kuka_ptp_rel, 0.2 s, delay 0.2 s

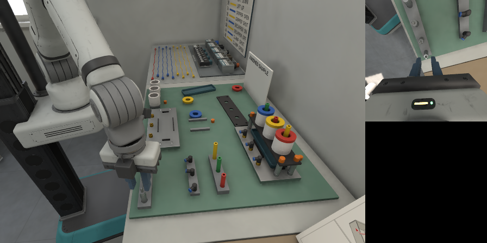R joints 70 34 101 0 46 -132, 248 -510 913, 0 1 -100, 88 -47 0, 26. Torso joints 488. Base. Camera 260 -814 1302, 25 76 -59, 94 -33 -3

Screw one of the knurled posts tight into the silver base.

PTP_REL {A1 -0.14, A2 1.50, A3 0.32, A4 -0.37, A5 -1.86, A6 0.41}
